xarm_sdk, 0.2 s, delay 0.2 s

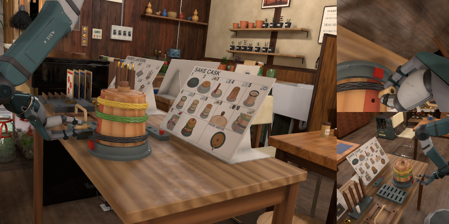R 338 184 83, 95 32 -4, -19 44 -88, 9, tips 15 32 124, 21 57 125, 4 54 125. Base. Camera 360 -691 323, 26 94 -20, 96 -25 9
arm.set_servo_cartesian([337.8, 184.2, 82.5, -92.7, 28.2, -72.4])
arm.set_gripper_position(77)
arm.move_thumb(15.0, 31.7, 124.4)
arm.move_index(21.5, 56.5, 125.4)
arm.move_middle(4.3, 54.4, 125.1)
base.move(0.0, 0.0, 0.0)

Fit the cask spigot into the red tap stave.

arm.set_servo_cartesian([341.8, 184.9, 82.6, -91.9, 28.2, -72.2])
arm.set_gripper_position(0)
arm.move_thumb(16.0, 38.9, 122.3)
arm.move_index(20.7, 50.9, 123.4)
arm.move_middle(4.7, 52.1, 123.5)
